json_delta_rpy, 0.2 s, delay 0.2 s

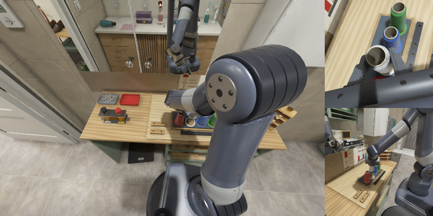R 445 85 164, 43 -51 -75, -76 -65 1, 41. Base. Camera 12 171 718, 58 14 -80, 23 -97 0

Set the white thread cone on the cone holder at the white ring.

{"arm": {"position": {"x": 0.2, "y": 0.3, "z": -10.4}, "rotation": {"roll": -0.2, "pitch": 0.2, "yaw": 0.0}, "grip": 0.33}}
